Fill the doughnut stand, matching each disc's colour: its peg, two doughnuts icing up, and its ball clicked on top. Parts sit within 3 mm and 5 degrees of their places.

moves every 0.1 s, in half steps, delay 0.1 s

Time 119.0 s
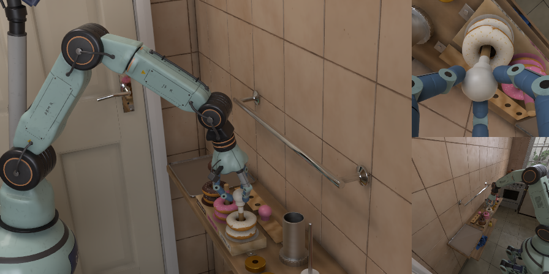C524 R507689580520598507449504586034t500474646i521512647m479512646e419586591

R500510500i474484485m524485486
R499514502t500522490i473483484m525485485
R499518502t500525488i471482481m528483482
R500522500t500529485i467480476m533481477
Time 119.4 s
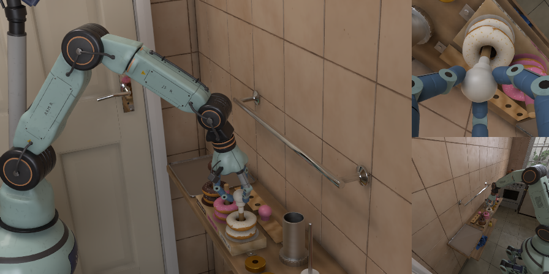C524 R507690580521598507449505586033t500474646i520511646m479511646e419586591

R500524500t500529484
R502500501500500500500t500528485i466480475
R500500500
hold
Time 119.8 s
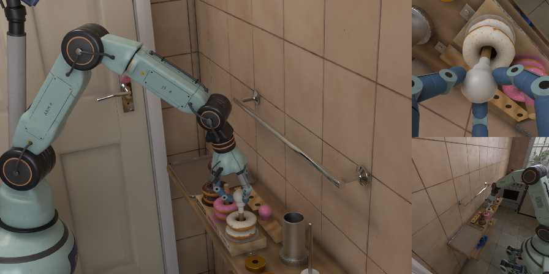C524 R508690580521597507449505586032t500475646i519512646m479511645e419586591

hold
hold
R500502500501500503500
R500500500500500500500
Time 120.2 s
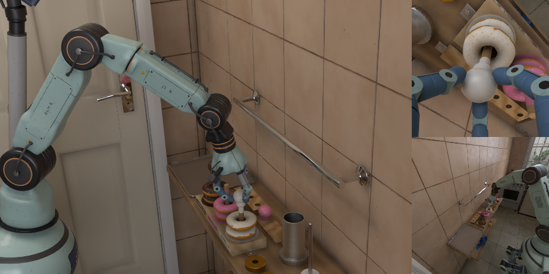C524 R508690580522597506449506586032t500475646i519512646m479511645e419586591

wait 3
Rt500527486i467480476m532482478
Rt500513495i483490491m517491492
Rt500499500i500500501m500500501
Rt500498500i502501500m498501500
Rt500496500i503502500m497502500
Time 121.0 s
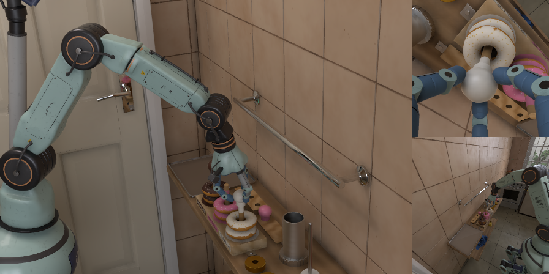C524 R508690580522597506449506586034t500474646i520512646m478512646e419586591

Rt500494500i507504500m495503500
Rt500493500i508504500m494504500
Rt500497500i506503500m496503500
Rm498502500
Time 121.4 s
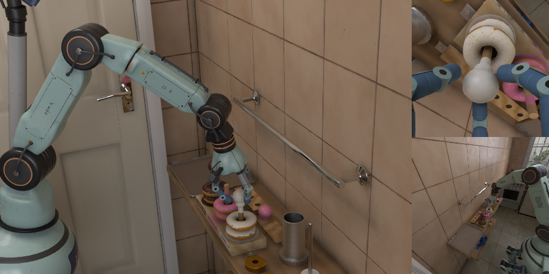C524 R508690580522597507449506586046t500467646i526515647m474514646e419586591

hold
hold
hold
hold
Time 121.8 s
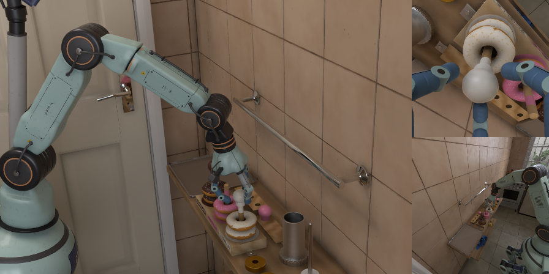C524 R508690580522597507449506586050t500467646i529517646m472516646e419586591

R499480502501500503500
R501460504
R505462512500494500500
R508476521498486499500
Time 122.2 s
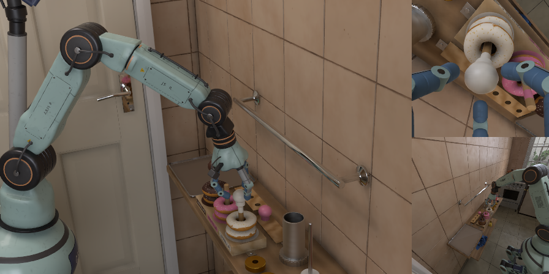C524 R508685580521598507449505586050t500467646i529517646m472516646e418585591

R514492530496476499500
R516500537495468496500
R516506541495466496500
R518508543495464496500
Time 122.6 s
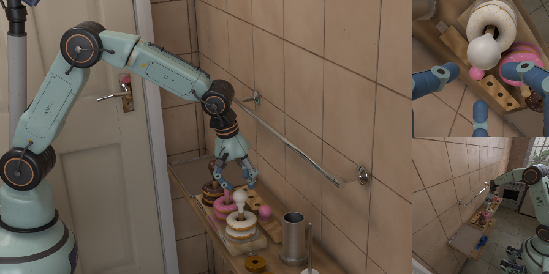C524 R510683586521598508435508576050t500467646i529517646m472516646e418585593

R518510542497464497500
R517514539497466497500
R518522535495468496500
R521530534495470496500
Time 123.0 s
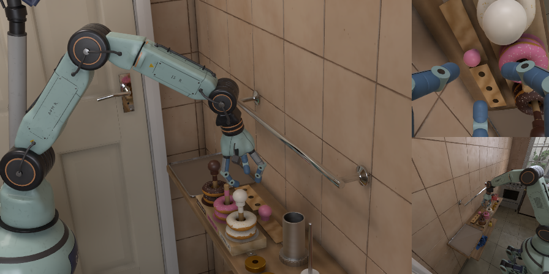C524 R514685596521597510418512556050t500467646i529517646m472516646e421587595

R528554532499482497500
R533574529
R525570521
R516548509
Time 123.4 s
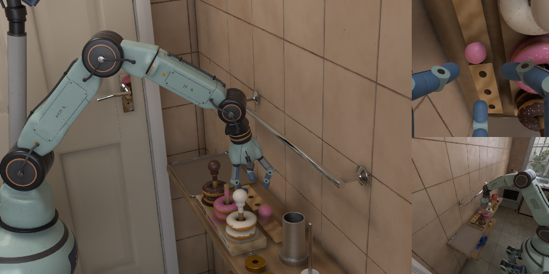C524 R520696603521597511411514543050t500467646i529517646m472516646e429594597

R508522502
hold
R500500500
hold
R502504501
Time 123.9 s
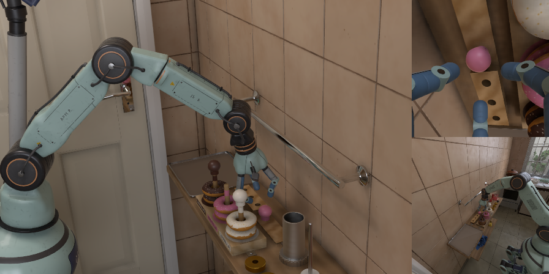C524 R522703604521597511411514543050t500467646i529517646m472516646e433597598

R510520503
R517540507498500499500
R518552508
R517552506499500497500
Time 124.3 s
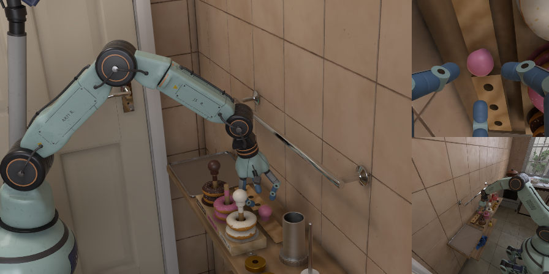C524 R524707605521597510411515543050t500467646i529517646m472516646e436600598

R510546503
R502534501
R500520500
hold
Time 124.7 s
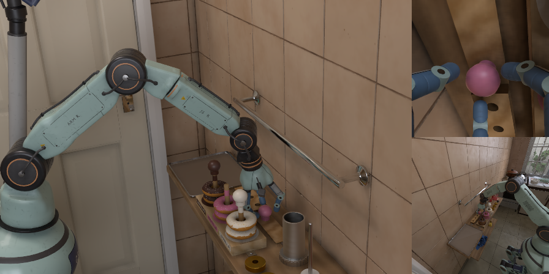C524 R526717606522597510411516543050t500467646i529517646m472516646e440606599

hold
Rt500503501i496498501m503498501
Ri496498500
Rt500504500i496498500m504498500
Rt500505500i495497500m505497500
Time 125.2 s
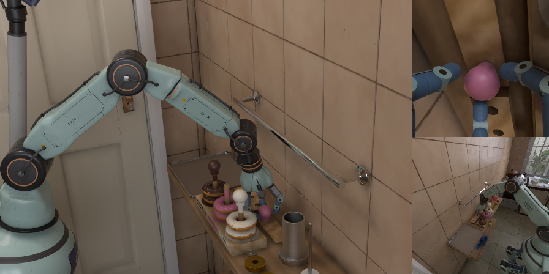C524 R526718606522597510411516543047t500469647i527516647m473516647e441606599

Rt500505500m505497500
Rt500505500i496497500m505498500
Rt500505500i495497500m505497500
Rt500501500i499499500m503499500
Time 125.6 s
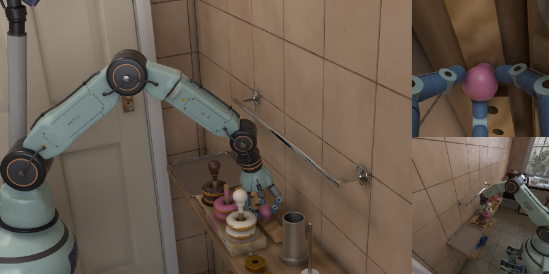C524 R526718606522597510411516543037t500474647i523513647m476513647e441606599

Rt500504498i494496497m507496497
Rt500509496i488493494m513493494
Rt500513495i484490492m517491492
hold
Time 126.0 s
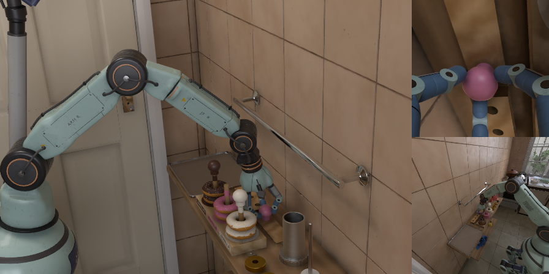C524 R526718605522597510411516543034t500475646i521512647m478512647e441606599

Ri485491493
Rm515491493
hold
R498496499
R494476498
R490452497
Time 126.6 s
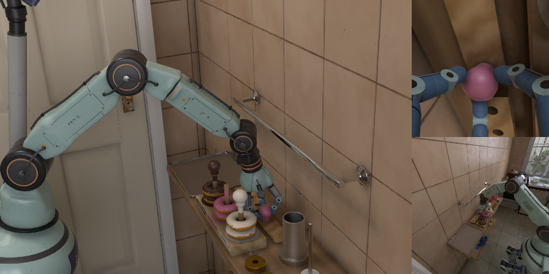C524 R526718605522597510411516543033t500475646i521512646m478512646e440606599

R478426491
R462410488
R447406489
R436410496
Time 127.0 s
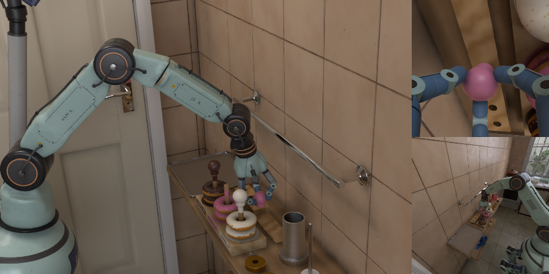C524 R521703604522597510411516543033t500475646i521512646m478512646e432596598

R427422504
R421436510
R431454512
R453472508
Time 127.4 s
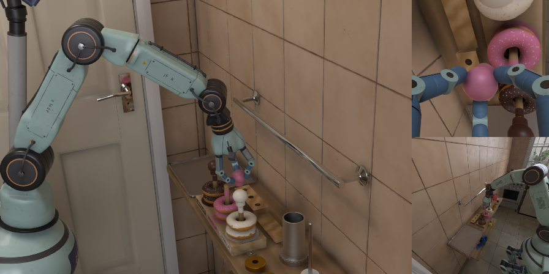C524 R506685604523597510411517543033t500475646i521512646m478512646e414583598

R477488505
R493496502
hold
hold
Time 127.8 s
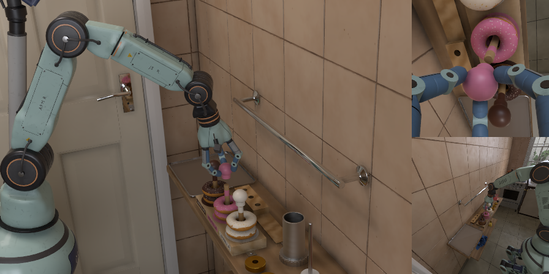C524 R499681605522597510411516543033t500475646i521512646m478512646e408579598

R499508496
R500516494
R500518494499500502500
R499518496
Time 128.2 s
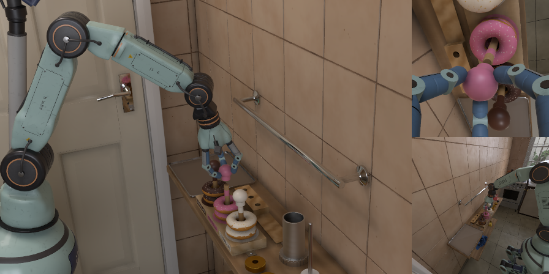C524 R499683605522597510411516543033t500475646i521512646m478512646e409579598

R501516498498500499500
R500516500
R500516500
R501514498
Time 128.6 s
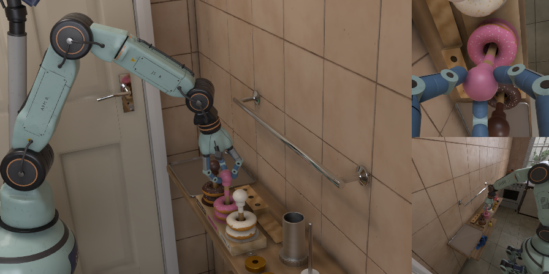C524 R499687604522597509411516543033t500475646i521512646m478512646e410580598

hold
hold
R500500500
hold
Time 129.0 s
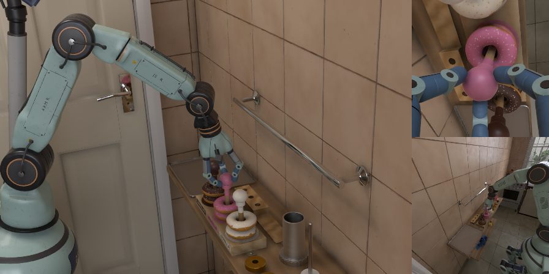C524 R499689604522597509411516543033t500475646i521512646m478512646e411581598

Rt500515494i481489491m518488491
R500504500t500524488i471483481m528482482
R500510500t500529484i466480475m534480476
R500512500
R498516499i467480476
